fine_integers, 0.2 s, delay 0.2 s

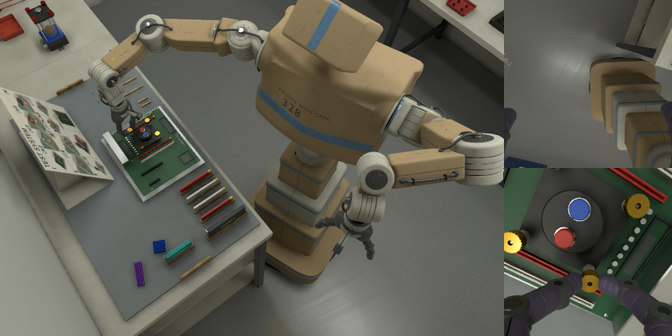R 316 -616 83, 0 0 -100, 99 13 0, 10, tips 0 -12 145, 0 15 145. L 369 254 360, 0 0 -100, 0 -100 0, 126, tips 0 75 146, 0 -74 147. Base. Camera 776 244 1388, -39 -26 -88, -55 83 0
31604,-61646,8301,-20715,-23606,-75,1021,0,-1196,14483,0,1485,14545,36892,25380,36042,-31399,17,23,12610,0,7456,14602,0,-7404,14656,0,0,0

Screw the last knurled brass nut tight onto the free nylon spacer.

31743,-61461,8308,-29171,-11657,-35,0,0,844,13432,0,-1536,12926,36892,25401,36031,-31407,16,7,12610,0,7456,14602,0,-7404,14656,7,4,-3
